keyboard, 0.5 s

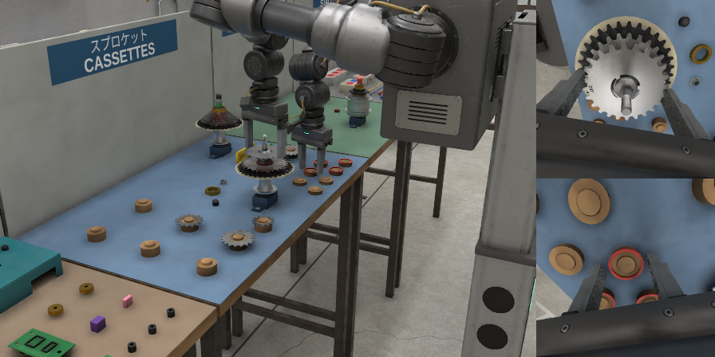R 119 625 1608, 0 100 0, -74 0 67, 52. L -10 497 1407, 0 100 0, -74 0 67, 95. Base. Camera 648, 0 38 93, 100 0 0

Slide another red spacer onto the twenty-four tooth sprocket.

R> x52 L> f4 w1 x10
